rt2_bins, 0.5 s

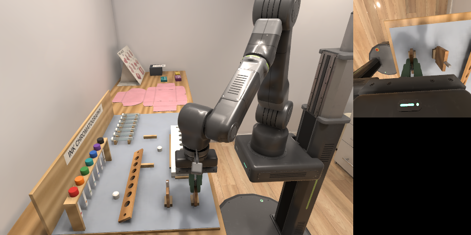R 422 321 70, 1 0 -100, 100 -1 1, 7. Base. Camera 479 782 539, -2 -89 -46, -100 3 -3

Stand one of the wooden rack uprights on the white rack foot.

0 130 100 165 128 128 99 254 128 128 128
